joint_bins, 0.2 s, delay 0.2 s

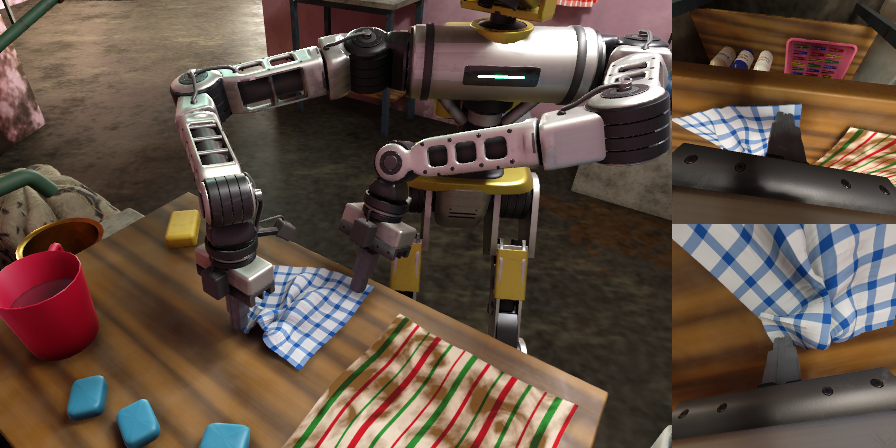R joints 69 70 -76 101 -102 83 -119, 436 -378 15, 8 -5 -100, 50 86 0, 0. L joints 95 -18 -108 89 -110 63 -101, 339 -206 16, 33 -25 -91, 60 80 0, 0. Torso joints 331. Camera 888 -162 547, -79 -12 -60, -13 99 -2

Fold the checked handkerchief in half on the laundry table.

129 127 129 122 129 128 123 0 128 130 128 128 128 127 126 0 128
